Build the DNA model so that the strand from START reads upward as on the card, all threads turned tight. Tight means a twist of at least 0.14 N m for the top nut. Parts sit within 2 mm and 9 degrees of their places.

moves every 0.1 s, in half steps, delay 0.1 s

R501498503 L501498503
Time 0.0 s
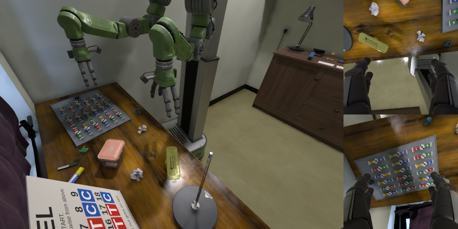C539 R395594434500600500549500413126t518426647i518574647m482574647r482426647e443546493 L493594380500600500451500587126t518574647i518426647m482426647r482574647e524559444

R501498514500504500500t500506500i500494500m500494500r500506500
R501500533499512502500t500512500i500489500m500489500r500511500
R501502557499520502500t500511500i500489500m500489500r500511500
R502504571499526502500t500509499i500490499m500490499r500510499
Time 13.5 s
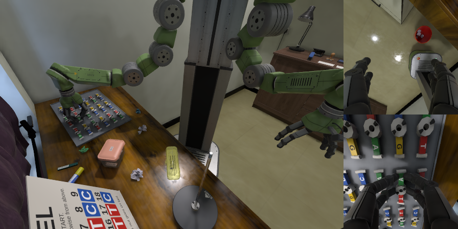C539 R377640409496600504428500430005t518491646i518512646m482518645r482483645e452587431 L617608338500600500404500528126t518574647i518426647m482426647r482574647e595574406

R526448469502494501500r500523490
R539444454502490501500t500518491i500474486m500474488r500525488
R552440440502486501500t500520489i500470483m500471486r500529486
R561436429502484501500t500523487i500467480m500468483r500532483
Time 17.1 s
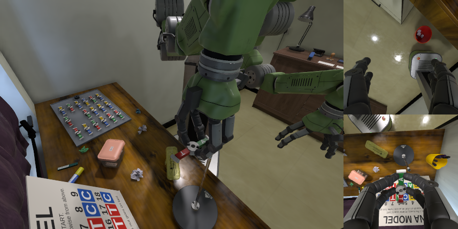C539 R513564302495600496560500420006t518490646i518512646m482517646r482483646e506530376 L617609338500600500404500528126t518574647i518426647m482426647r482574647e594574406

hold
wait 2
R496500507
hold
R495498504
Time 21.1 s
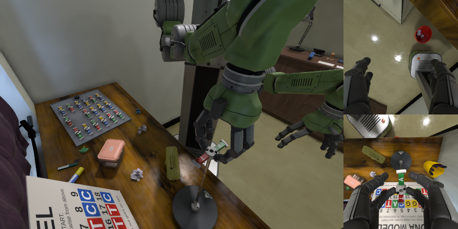C539 R524570303495600497562500422043t518466650i518525649m482518646r482483646e511534376 L617609338500600500404500528126t518574647i518426647m482426647r482574647e595574406

Rt500485497i500515500
Rt500492498i500515500
Ri500515499r500515494
hold
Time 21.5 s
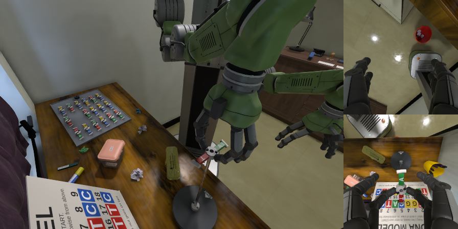C539 R524570303495600497562500422085t518445647i518546650m482519646r482483645e511534376 L617609338500600500404500528126t518574647i518426647m482426647r482574647e595574406

hold
R500508504
R500518504496500502500
R500534504493498508500e507536511
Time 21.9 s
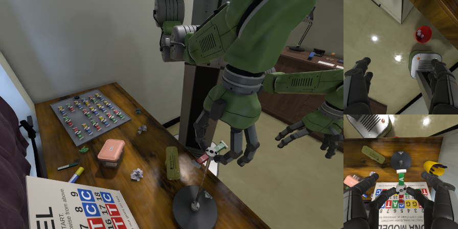C539 R524571303495600496562500422093t518444647i518553649m482519646r482483645e511535376 L617609338500600500404500528126t518574647i518426647m482426647r482574647e595574406

R500550504489498514500e511548521
R501570505483500520500e518564529
R501582505480500525500
R501590505478500529500
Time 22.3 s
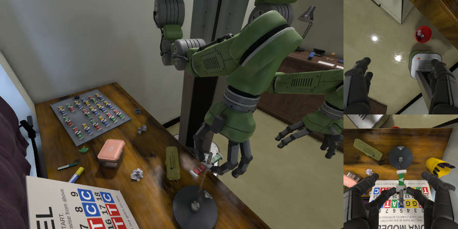C539 R524583303484598487563500422093t518444647i518554649m482519646r482483645e513545381 L618609338500600500404500528126t518574647i518426647m482426647r482574647e595574406

R501590505476500528500
R500590504487500513500
R498586503501500498500
R499584502506500494500
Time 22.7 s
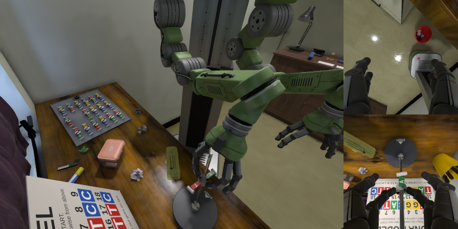C539 R524602303471593476563500422093t518444647i518554649m482519646r482483645e517563388 L618608338500600500404500528126t518574647i518426647m482426647r482574647e595574406

R499586502
R498586503499500497500
R498584503
R498576503
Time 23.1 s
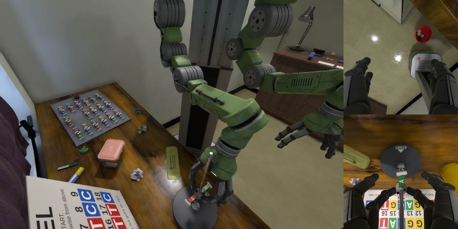C539 R524621303472594478562500422093t518444647i518554649m482519646r482483645e516571389 L617609338500600500404500528126t518574647i518426647m482426647r482574647e595574406

R498566503
R499552502
R499540502
R500526504
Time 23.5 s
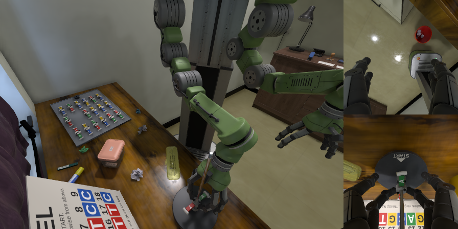C539 R524635303473594478563500422093t518444647i518554649m482519646r482483645e515577390 L617609338500600500404500528126t518574647i518426647m482426647r482574647e595574406

R498514503
hold
hold
hold
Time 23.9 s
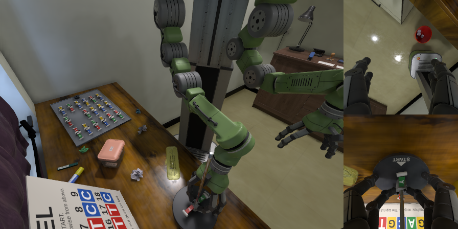C539 R524637303473594478563500422093t518444647i518554649m482519646r482483645e515578390 L617608338500600500404500528126t518574647i518426647m482426647r482574647e595574406

Rt500498500i500511498m500509500r500492500
Rm500508500r500494499
Rm500508499r500494498
Ri500503499m500506500r500492500
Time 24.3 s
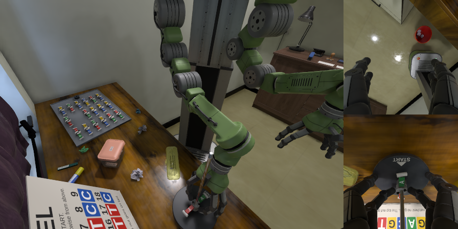C539 R524638304473594478563500422103t518443647i518562647m482525646r482479645e515578390 L617609338500600500404500528126t518574647i518426647m482426647r482574647e595574406

Rm500501501r500495502
hold
Rm500498501r500500502
hold
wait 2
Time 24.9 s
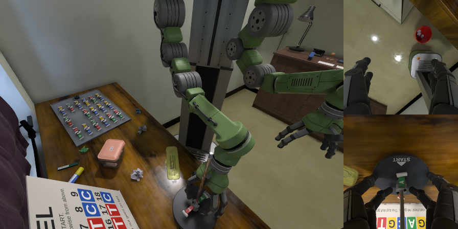C539 R524637304473594478563500422105t518443647i518564647m482526647r482473647e515578390 L617609338500600500404500528126t518574647i518426647m482426647r482574647e595574406

R501486503501500498500t500512500i500495500m500497500r500504500
R502472504502500497500t500518500i500489500
R507460509502500497500t500517500i500488500
R510454515504500498500t500512500i500488500e503482499
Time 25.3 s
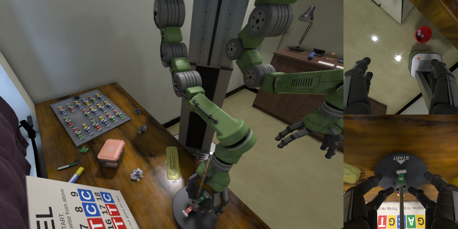C539 R525634304474594479563500422084t518457647i518557647m482524647r482476647e515577390 L617609338500600500404500528126t518574647i518426647m482426647r482574647e595574406

R508452530505496496500t500512500i500488500
R498452546506492494500t500512500i500488500
R478454557506486494500t500512500i500488500
R460454562506484494500t500506500i500488500
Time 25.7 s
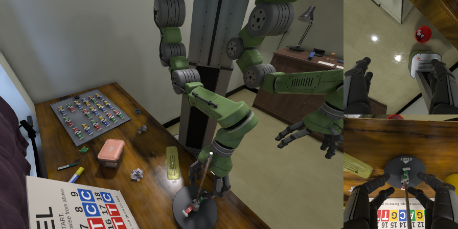C539 R526624311479596480566499425054t518472647i518542647m482523647r482477647e514576394 L618609338500600500404500528126t518574647i518426647m482426647r482574647e595574406

R441460567508482495500t500503500i500488500
R427462568509480493500i500488500
R411464570510478495500t500502500i500499500m500498500r500501500
R400468573510476495500t500506498i500496499m500492498r500507498
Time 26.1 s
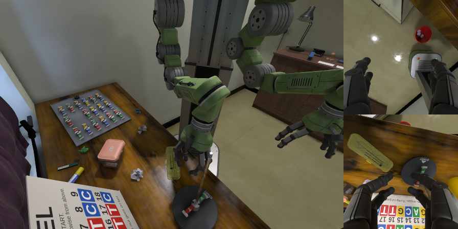C539 R515616323485597481575499434037t518476647i518530647m482523647r482477647e506579406 L617608338500600500404500528126t518574647i518426647m482426647r482574647e595574406

R392472575509474496500t500500499i500495500m500500501r500499500
R386476574509472496500t500498500m500502500r500498500
R383480575511470497500t500497501
R381484573510468499500i500498500m500502500
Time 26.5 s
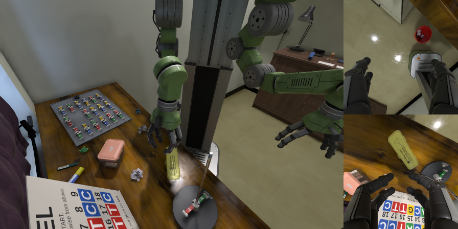C539 R493610338493598484586498449031t518478646i518525647m482521647r482479646e496578419 L617608338500600500404500528126t518574647i518426647m482426647r482574647e595574406

R381490573510468499500
R381494573509466501500e478490533
R380498575507466500500e478498524
R382500576507466500500e479496520
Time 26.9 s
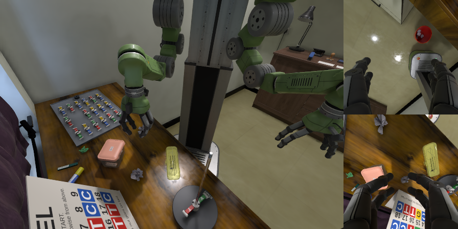C539 R466607355498599489597499475030t518477647i518523647m482523647r482477646e490575428 L617608338500600500404500528126t518574647i518426647m482426647r482574647e595574406

R384502577506464501500e477492514
R385508578506464501500e476494509 Le500502500
R384512580505464503500
R386514581505464503500
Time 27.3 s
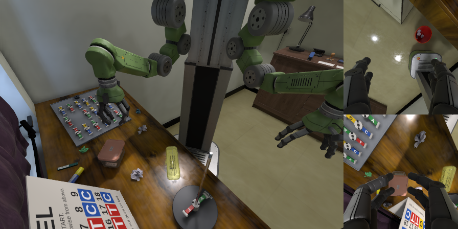C539 R441608370501600492600499500030t518477647i518523647m482523647r482477646e486574432 L617608338500600500404500528126t518574647i518426647m482426647r482574647e595574406

R390518583505464503500e464500502
R391522584505464503500e460508501
R396530584503466502500e458506503
R400532585502466504500e458498508
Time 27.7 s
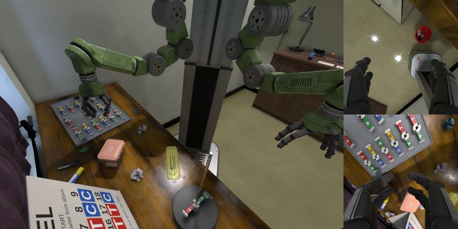C539 R418612387503600495596499526030t518477647i518523647m482523647r482477646e478574432 L617608338500600500404500528126t518574647i518426647m482426647r482574647e595574406

R407536582502468504500e457498509
R413538579501470503500e455500508
R423540575501470503500e456502511
R427540571501472503500
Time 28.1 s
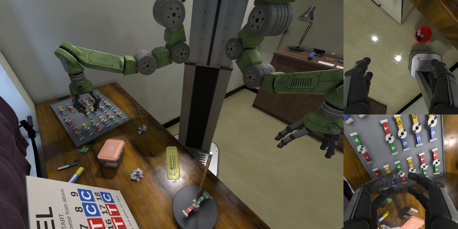C539 R399620403504600496588499548030t518477647i518523647m482523647r482477646e468573434 L617608338500600500404500528126t518574647i518426647m482426647r482574647e595574406

R435540566501474503500
R442538561501478503500
R451534555499480502500
R459528545499484502500
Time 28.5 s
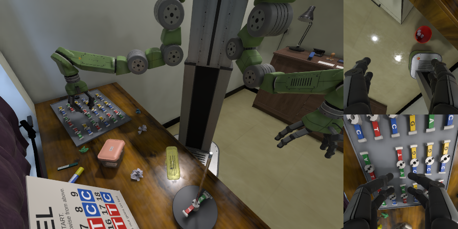C539 R387628415504600497579499562030t518477647i518523647m482523647r482477646e459573436 L617608338500600500404500528126t518574647i518426647m482426647r482574647e595574406

R468524537499488502500
R478518529501490503500
R491514515
R499510506
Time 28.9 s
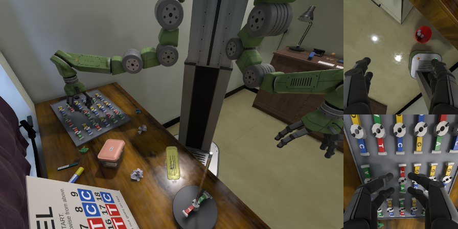C539 R379633423504600497572499570030t518477647i518523647m482523647r482477646e453573438 L617608338500600500404500528126t518574647i518426647m482426647r482574647e595574406

hold
hold
hold
R501500503
R502500501
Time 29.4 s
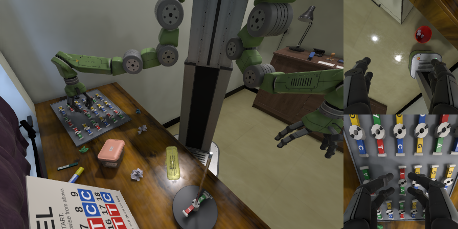C539 R379635423504600497572500570030t518477647i518523647m482523647r482477646e453574438 L617608338500600500404500528126t518574647i518426647m482426647r482574647e595574406

R502500497
R505502491501500503500
R508506486504500505500
R508508484504500505500
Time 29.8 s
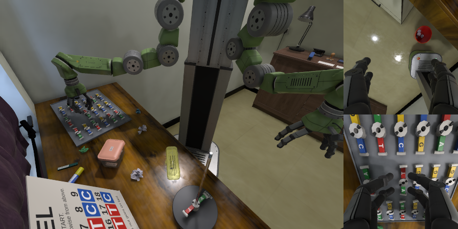C539 R379635422503600497572500570030t518477647i518523647m482523647r482477646e453575438 L617608338500600500404500528126t518574647i518426647m482426647r482574647e595574406

R505504487504500505500
R504504493
R504508498
R503512499
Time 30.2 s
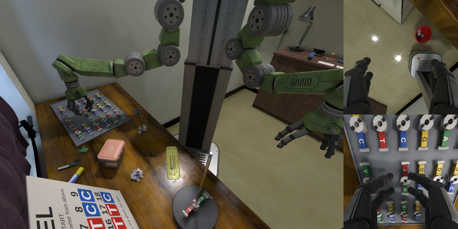C539 R381637419500600500572500569030t518477647i518523647m482523647r482477646e456576436 L617608338500600500404500528126t518574647i518426647m482426647r482574647e595574406

R502514501
R502516501
R500510500
R497504498
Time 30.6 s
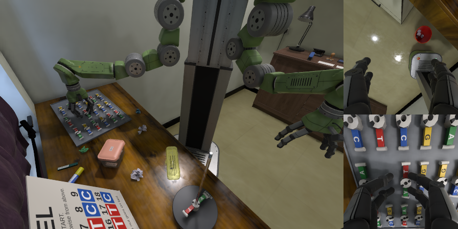C539 R381641419500600500572500569030t518477647i518523647m482523647r482477646e456577436 L617608338500600500404500528126t518574647i518426647m482426647r482574647e595574406

R494500494
R493498491
R492496493
R494496494
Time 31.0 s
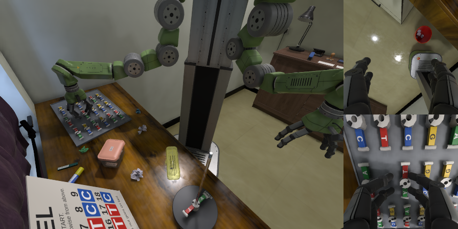C539 R379641418500600500572500570030t518477647i518523647m482523647r482477646e454577436 L617608338500600500404500528126t518574647i518426647m482426647r482574647e595574406

R497486498
R501474503
R498470522495500497500
R495472536492500493500
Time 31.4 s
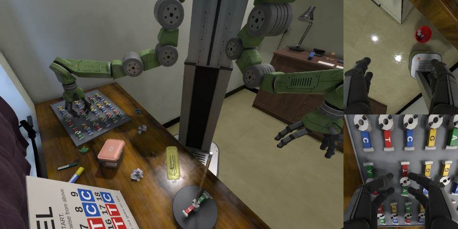C539 R378638417500600500572500570030t518477647i518523647m482523647r482477646e453576435 L617608338500600500404500528126t518574647i518426647m482426647r482574647e595574406

R496484530494500494500
hold
hold
hold
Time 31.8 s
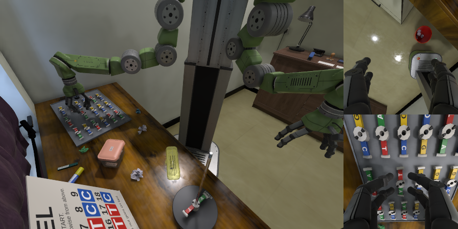C539 R377635422504600496572500570030t518477647i518523647m482523647r482477646e451574438 L617608338500600500404500528126t518574647i518426647m482426647r482574647e595574406

hold
hold
R502496501
R504498500
hold
